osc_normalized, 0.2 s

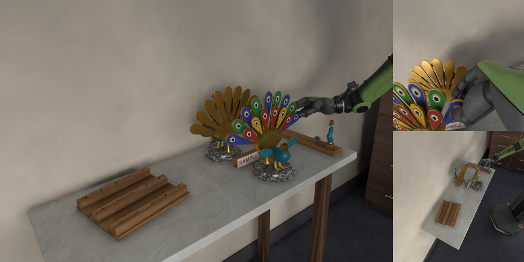R 341 -468 944, 72 64 -27, 67 -74 7, 17, tips 15 31 125, 24 62 125, 6 63 126, -10 39 65. Base. Camera 482 633 1317, 19 -91 -37, -98 -18 -6

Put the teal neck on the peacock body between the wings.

[0.000, 0.000, 0.000, 0.000, 0.000, 0.000, 0.64, 0.000, 0.000, 0.000, 0.000, 0.000, 0.000, 0.000, 0.000, 0.000, 0.000, 0.007, 0.007, 0.000, 0.000, 0.000]
